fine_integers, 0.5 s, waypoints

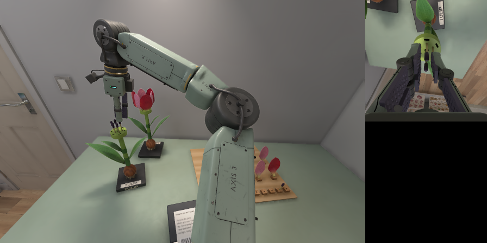R 609 344 353, -2 17 -99, -94 -34 -4, 15. Base. Head 14 31. Camera 243 22 591, 83 21 -52, 24 -97 0
60852,34408,35270,-24669,17227,1743,1485,0,0,0,2438,5487

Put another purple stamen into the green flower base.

59982,35844,35830,-24669,17227,1744,0,-9,-5,0,2416,5493
